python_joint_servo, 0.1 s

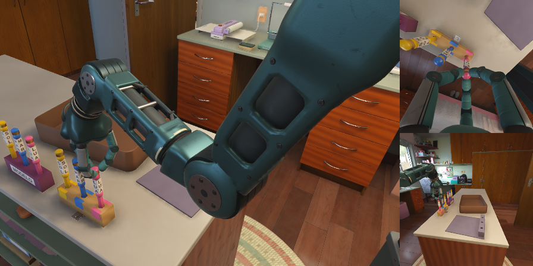R joints 24 15 95 7 -70 170, 494 -172 172, 0 0 -100, -97 24 0, 13, tips 0 -14 152, 13 7 152, -13 8 152. Torso joints 833. Base. Camera 158 244 614, 20 -80 -56, -96 -28 6
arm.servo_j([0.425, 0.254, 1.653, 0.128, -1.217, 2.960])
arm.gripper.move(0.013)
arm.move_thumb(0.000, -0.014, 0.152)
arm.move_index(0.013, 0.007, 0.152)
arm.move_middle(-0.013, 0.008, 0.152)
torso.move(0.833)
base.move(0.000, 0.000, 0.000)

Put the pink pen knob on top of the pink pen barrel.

arm.servo_j([0.423, 0.254, 1.647, 0.127, -1.213, 2.958])
arm.gripper.move(0.000)
arm.move_thumb(0.000, -0.012, 0.151)
arm.move_index(0.010, 0.005, 0.151)
arm.move_middle(-0.010, 0.006, 0.151)
